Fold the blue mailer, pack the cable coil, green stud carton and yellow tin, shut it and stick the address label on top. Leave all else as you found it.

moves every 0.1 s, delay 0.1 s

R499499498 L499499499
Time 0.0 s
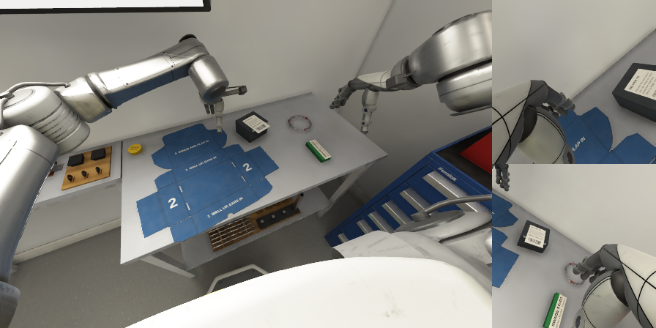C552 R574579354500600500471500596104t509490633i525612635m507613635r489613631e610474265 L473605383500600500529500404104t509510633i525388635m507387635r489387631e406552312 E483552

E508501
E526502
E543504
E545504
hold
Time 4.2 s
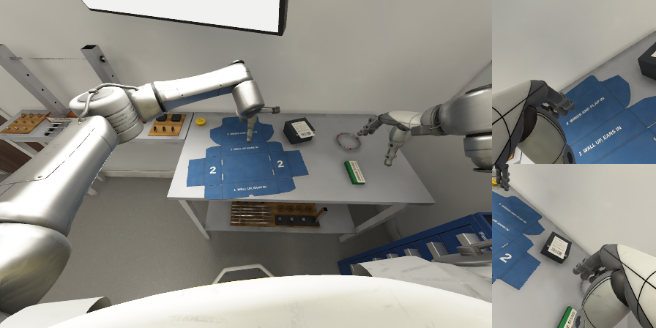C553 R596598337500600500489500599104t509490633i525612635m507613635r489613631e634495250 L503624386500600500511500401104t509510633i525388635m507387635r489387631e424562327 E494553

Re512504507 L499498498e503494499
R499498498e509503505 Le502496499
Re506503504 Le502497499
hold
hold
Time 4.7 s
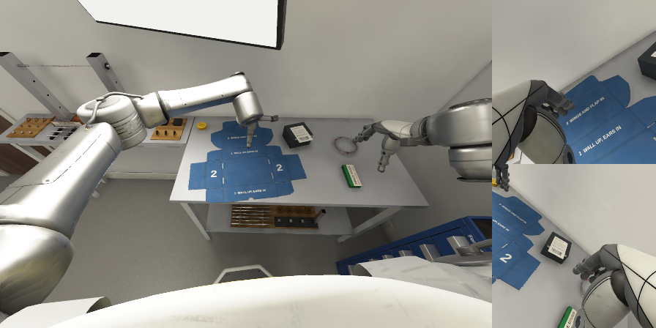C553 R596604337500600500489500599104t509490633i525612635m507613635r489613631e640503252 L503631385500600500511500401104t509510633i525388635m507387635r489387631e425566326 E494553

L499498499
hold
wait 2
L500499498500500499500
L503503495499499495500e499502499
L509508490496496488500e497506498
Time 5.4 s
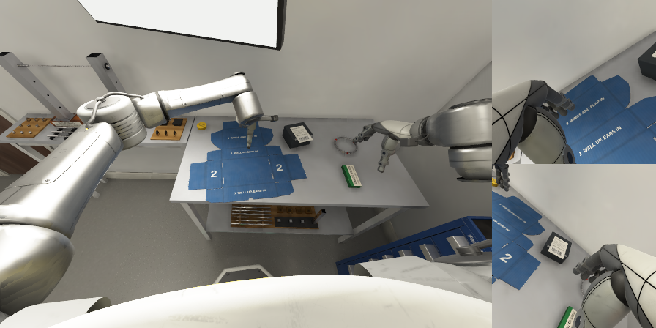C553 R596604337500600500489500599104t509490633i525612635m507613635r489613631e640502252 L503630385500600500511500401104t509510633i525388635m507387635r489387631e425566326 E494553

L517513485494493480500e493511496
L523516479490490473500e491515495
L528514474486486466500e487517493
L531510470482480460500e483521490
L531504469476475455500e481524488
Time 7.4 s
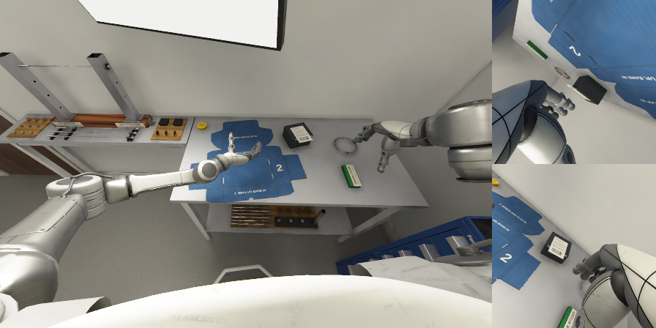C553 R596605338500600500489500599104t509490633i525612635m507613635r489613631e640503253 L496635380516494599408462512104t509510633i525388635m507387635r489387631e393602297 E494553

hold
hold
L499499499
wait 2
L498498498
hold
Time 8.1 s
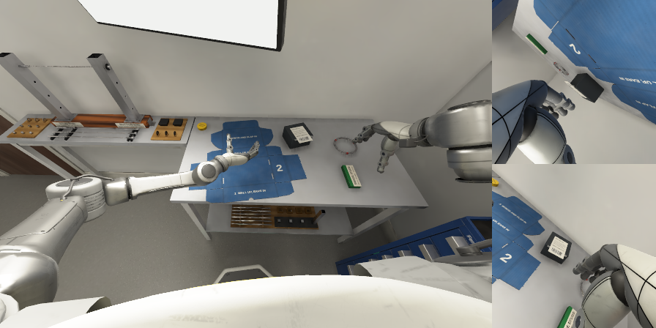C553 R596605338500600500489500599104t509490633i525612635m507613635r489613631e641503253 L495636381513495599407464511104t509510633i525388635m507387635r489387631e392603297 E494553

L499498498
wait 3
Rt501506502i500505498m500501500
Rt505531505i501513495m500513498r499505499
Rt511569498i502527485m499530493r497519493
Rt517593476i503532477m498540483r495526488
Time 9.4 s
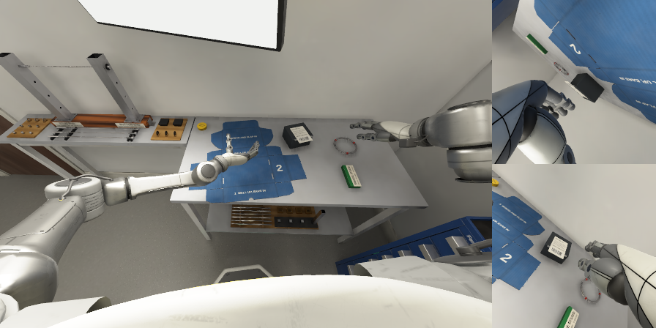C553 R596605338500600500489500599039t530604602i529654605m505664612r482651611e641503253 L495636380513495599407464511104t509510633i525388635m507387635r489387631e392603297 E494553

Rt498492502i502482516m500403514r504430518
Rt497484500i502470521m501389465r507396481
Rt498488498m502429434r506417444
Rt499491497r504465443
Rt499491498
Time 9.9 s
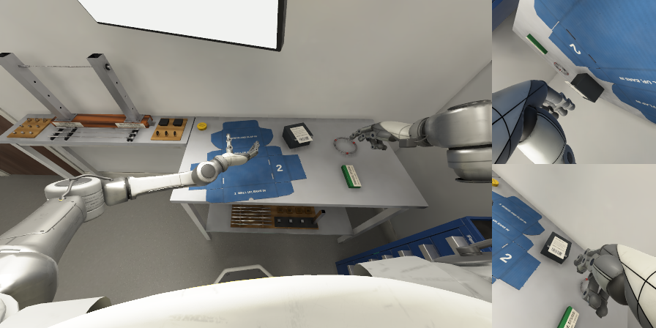C553 R596605338500600500489500599000t529596606i532623629m506543579r489540583e641503253 L495636380513495599407464511104t509510633i525388635m507387635r489387631e392603297 E494553

Ri500496502m500501495
Rr500501494
R497504498500497500500t499492498 L500500498497497497500
R494510497500494500500 L502502496492493493500
R493515497500492500500t500498500 L503503494488490491500
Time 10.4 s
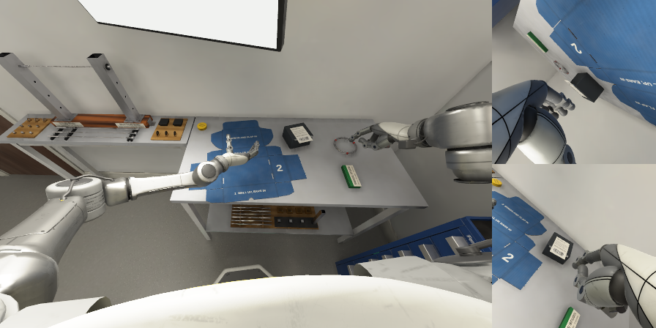C553 R595607337500600500486500599000t528588602i531619631m506543569r490540564e641504253 L495637380510498599406468509104t509510633i525388635m507387635r489387631e392603297 E494553

R494515498501492500500t500498500 L502504494487489491500
R493515498501492500500t500498500 L502504494488489491500
R492515497500491500500 L502504495488489490500
R492515497500491500500t500498501 L502503495488489490500
R492514498500491500500 L502503495488490491500e509503504
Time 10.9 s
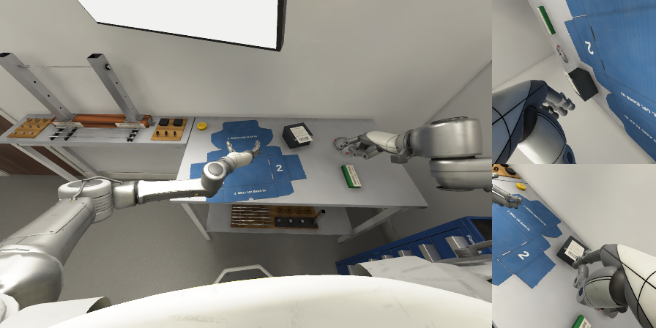C553 R592615337500600500471500596000t528587600i531619631m506543569r490540564e646515256 L496640378492522597401486495104t509510633i525388635m507387635r489387631e396606297 E494553

R492515498500492500500 L502503496488490491500e509503504
R493515497500492500500 L502503496488489490500e510505502
R493515497500491500500 L502503495488489490500
R492515497501491500500 L501502496488489491500
R492515497501492500500t500498502 L501503496488490491500
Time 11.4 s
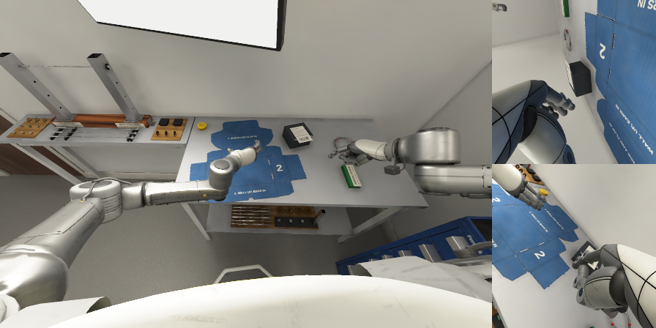C553 R588624336500600500455500590000t528587600i531619631m506543569r490540564e650527257 L496643375479546587403500477104t509510633i525388635m507387635r489387631e401608298 E494553

R492515498500492500500 L502503496488490490500
R492515498500492500500 L501504496488489490500
R492514498500491500500 L500503497488489491500
R493515497500491500500 L501503497488490491500
R492515498500492500500 L500503497488490491500
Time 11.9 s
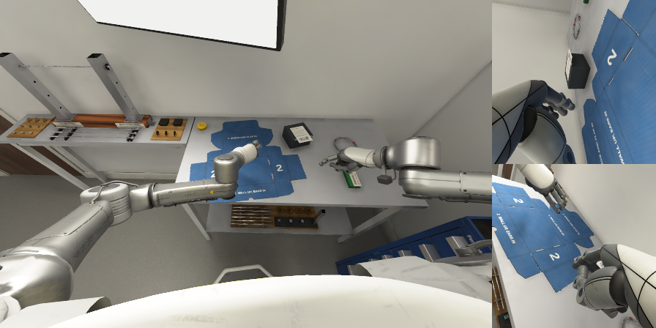C553 R584633336500600500442500581000t527586601i531619631m506543569r490540564e652539259 L497646373474568569410509457104t509510633i525388635m507387635r489387631e405612297 E494553

R492515498500492500500 L501504496488489491500
R492514497500492500500 L501504496488489490500
R492514497501491500500 L500504497488489490500e507503500
R493515498501491500500 L500503497488490491500
R493515498500492500500 L500503497488490491500
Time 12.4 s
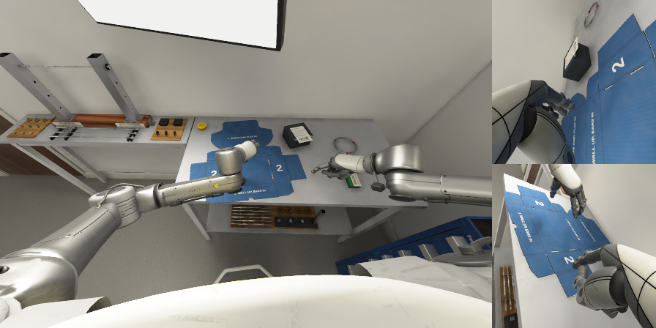C553 R580642335500600500429500571000t527586601i531619631m506543569r490540564e652547262 L498650371477586545422512438104t509510633i525388635m507387635r489387631e410615297 E494553

R492515498500492500500 L499504497488489490500
R492515498500492500500 L499504497488489490500
R493514498500492500500 L500505497488490491500
R492514497500491500500 L499505498488490491500
R492515498500491500500 L499505498488489491500
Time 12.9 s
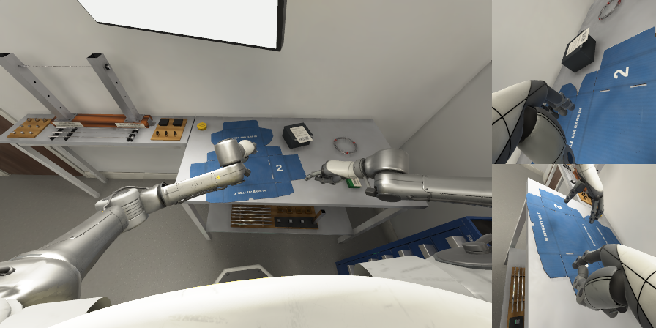C553 R577650335500600500419500559000t527586601i531619631m506543569r490540564e651554267 L498654369486597520438507422104t509510633i525388635m507387635r489387631e413617295 E494553

R492515498500492500500 L499505497488489490500
R492515498500492500500 L499505497488490490500
R494510498500494500500 L499503497492493494500
L499500498497497498500
hold
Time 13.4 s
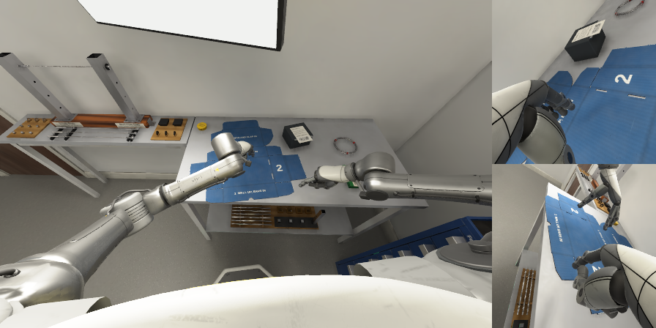C553 R573658334500600500412500547000t527586601i531619631m506543569r490540564e649559273 L499656367499600500453499412104t509510633i525388635m507387635r489387631e416620293 E494553

hold
hold
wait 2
R498498498
hold
hold
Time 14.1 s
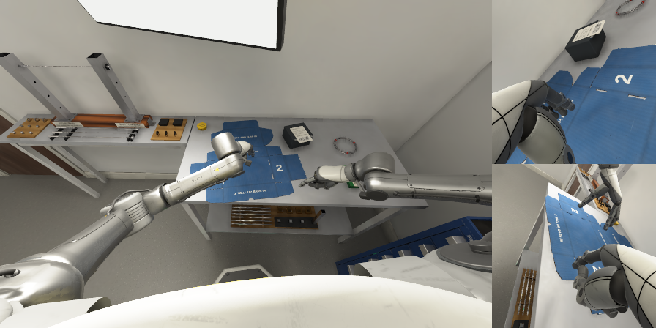C553 R573658334500600500412500547000t527586601i531619631m506543569r490540564e649558273 L499656367499600500453499412104t509510633i525388635m507387635r489387631e416620293 E494553

L499518499
L499535499
L500534499
L499524499
L499518498e502503497
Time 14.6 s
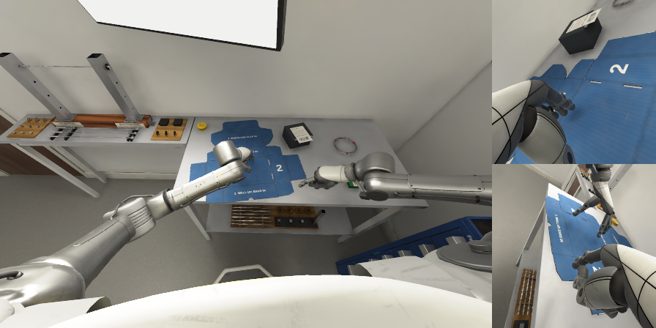C553 R573658334500600500412500547000t527586601i531619631m506543569r490540564e649558273 L499667367499600499453499412104t509510633i525388635m507387635r489387631e418623290 E494553

L499516498
L499510499
hold
hold
L499501499
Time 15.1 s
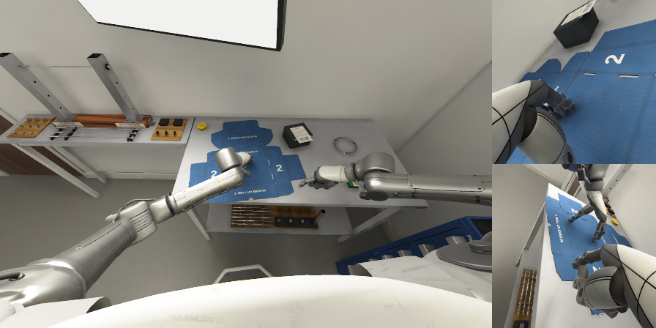C553 R573658334500600500412500547000t527586601i531619631m506543569r490540564e649559273 L499674367500600500453500412104t509510633i525388635m506388635r489387631e419625289 E494553

L499503499
L499506499
L499508499
L499509499m500499501
L499509499
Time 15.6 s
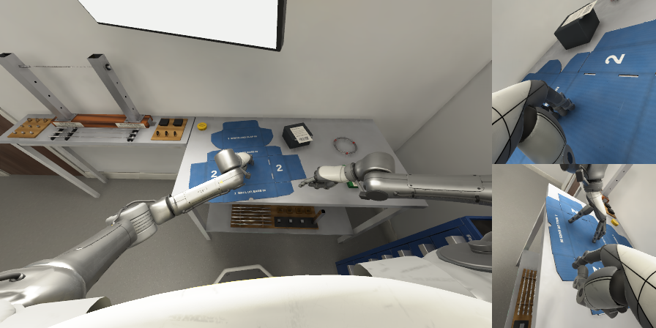C553 R573658335500600500412500547000t527586601i531619631m506543569r490540564e649559274 L499674368500600502453502412104t509510633i525388635m506388634r489387631e419625289 E494553

Lm500498502
hold
L498509498m500497502
L498509496m501496502
L498510488t500498501
L498511479
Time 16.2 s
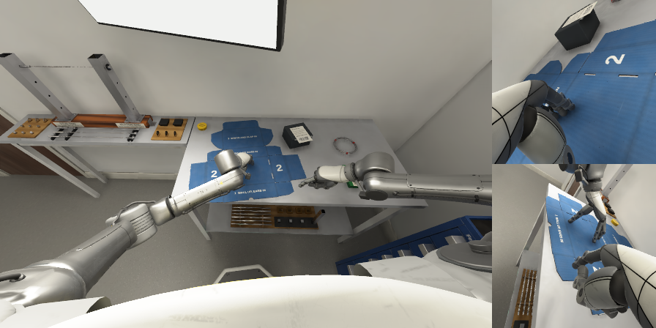C553 R573658335500600500412500547000t527586601i531619631m506543569r490540564e649559274 L499674368501600503453503412104t509510633i525388635m506387635r489387631e419626288 E494553

L498512473m502500501
L498512471t500502499m502504501
L497513470t500504499m502506502
L497513472m501508502
Lt500503499m502512502
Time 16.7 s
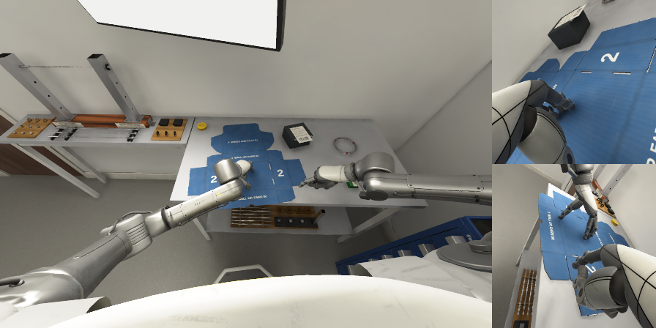C553 R573658335499600500412500547000t527586601i531619631m506543569r490540564e649559274 L499675356500600502453502412104t509509633i525387635m506377634r489387631e416629281 E494553

L497512494t500503499m502514503
Lt500503499m502516503
L497512497m501517503
Lm501519503
Lm501520503
Lm501520503
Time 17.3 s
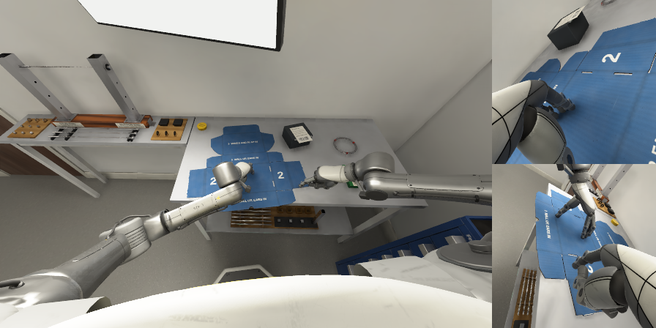C553 R573658335499600500412500547000t527586601i531619631m506543569r490540564e648559274 L499675355500600503453502412104t508512632i525388635m507380634r489387631e415631279 E494553

Re501509494 Lt500498500m501521503
Re502518487 L496513495m501522503
Re502524483 Lt501496501m500523503
Re501525483 Lt501494502m500524503
Re499528483 Lt501492503m500525504
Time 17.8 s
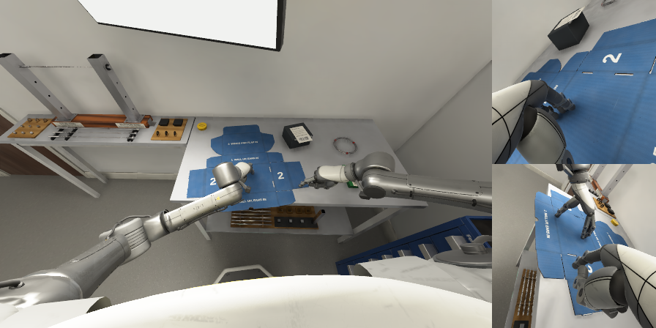C553 R573657335499600500412500547000t527586601i531619631m506543569r490540564e649565269 L499675355501600503453503412104t508514631i525388635m507382634r489387631e415631279 E494553

Re498530481 Lt501490503m500525503
Re495536479 Lt501489503i500499500m500526503
Re492540478 L497514496t502488503m500526503
Re489543478 L497514496t502488503m500525503
Re484546479 Lm500525503
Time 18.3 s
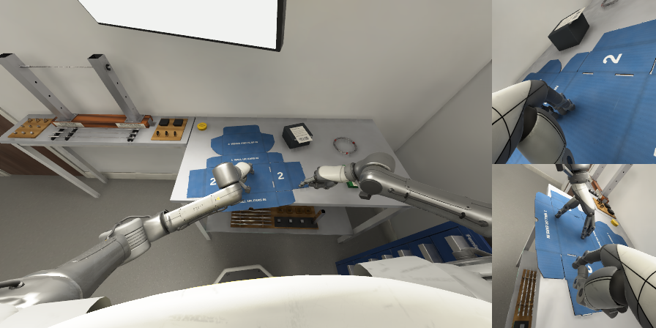C553 R573657335499600500412499547000t527586601i531619631m506543569r490540564e647583259 L499675355501600504453504412104t508513632i525388635m507386635r489387631e415631279 E494553

Re479548479
Re474549481
Re469550484 Lt501490502m500525502
Re465549487
Re470537492 Lt501491502
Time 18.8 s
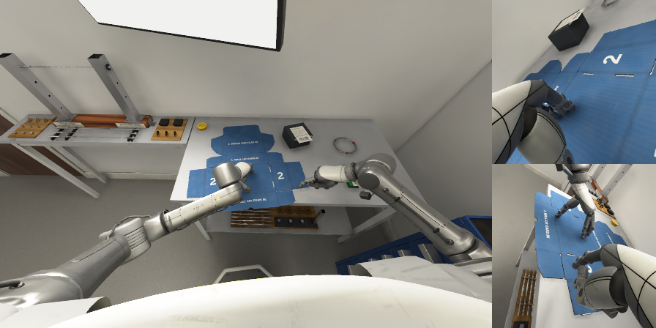C553 R573657335499600500412499547000t527586601i531619631m506543569r490540564e635608248 L499674355501600504452504412104t508513632i525389635m507387635r489387631e415631279 E494553

Lt501493502
Lm500525502
hold
hold
R501513503
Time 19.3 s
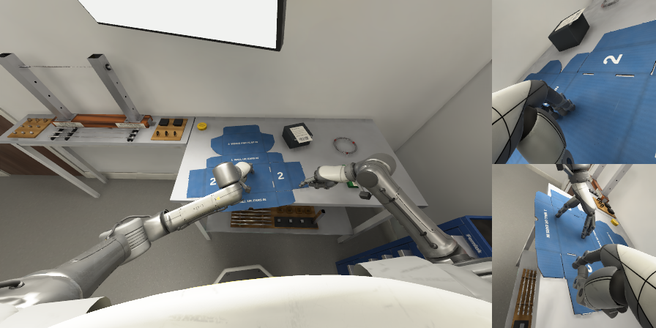C553 R573658335499600500412500547000t527586601i531619631m506543569r490540564e628618245 L499674355501600504452504412104t508513632i525389635m507387635r489387631e415631279 E494553

R503528505501501499500
R503534504e487513496
R501533502
R497527500
R495519499
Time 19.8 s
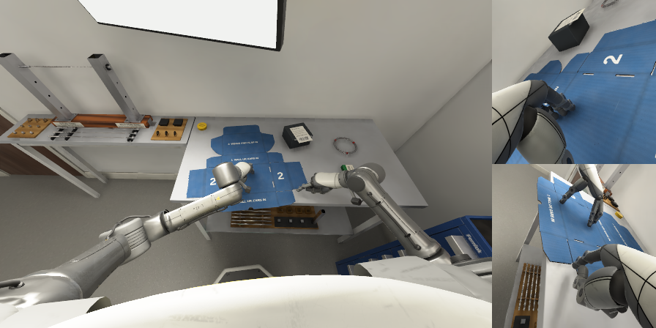C553 R575673337500600500412500548000t527586601i531619631m506543569r490540564e623622244 L499674355501600504452504412104t508513632i525389635m507388635r489387631e415631279 E494553

R490510499
R488502499
R491496498
R494492499
R495487499i501502499
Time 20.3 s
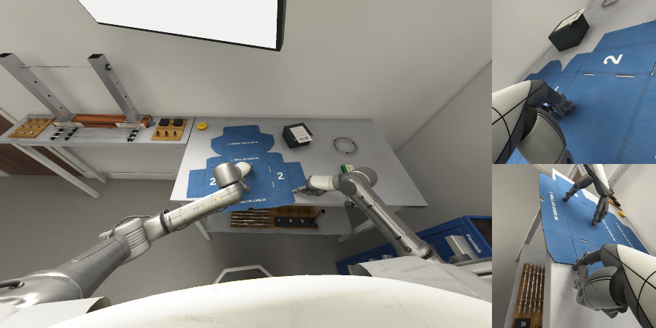C553 R571675336500600501413500548000t527586601i530616632m506543569r490540564e620625244 L499674355501600504452504412104t508513632i525389635m507388635r489387631e415631279 E494553

R494482499 Lm499523503
R491479499i502503498 Lm499522503
R487477498i503505498
R482478498i503507497 Lm500521502
R479481497i504509497e494505508
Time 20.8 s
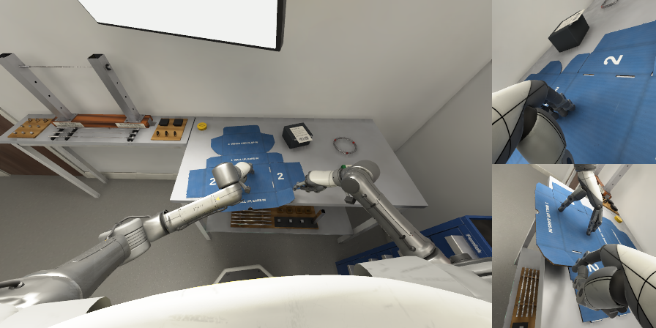C553 R567665336501600501413500549000t527586601i529612633m506543569r490540564e622623246 L499674355501600504452504412104t508513632i525389635m506389636r489387631e415631279 E494553

R475487497i505511496 Lm500520502
R472493496i506512496
R467502495i507514495
R464513494i507516495 Lm500519502
R464522495i506513495
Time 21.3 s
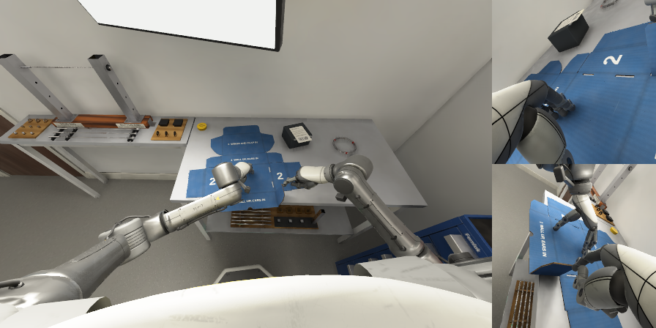C553 R553658335496600503413496548000t527586601i534624628m506543569r490540564e617627250 L499674356501600504452504412104t509512632i525389635m506388636r489387631e414631280 E494553

R469518498i501500500
R474517498i499496502
R477518497i499497502e478512500
R481521497i498495503 Lm500518502
R486522497i497494503 L496514495
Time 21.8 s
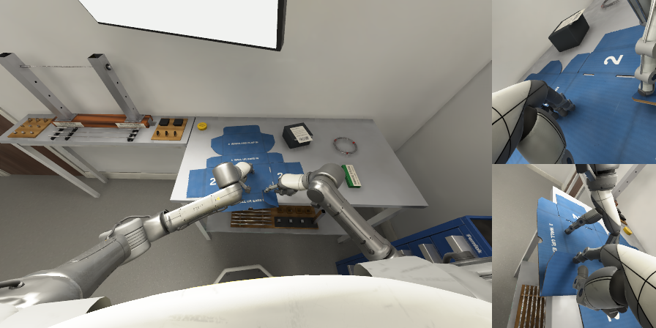C553 R539669333500600501412500548000t527586601i536626628m506543569r490540564e607634250 L499674355501600504452504412104t508513632i525389635m506389636r489387631e415631279 E494553

R493515499i497497502 Lm500517502
Ri496496502
Ri496495502
Ri496493502
R501498500i497494502 Lm500517502
R508482501i497493503 Lt501494501
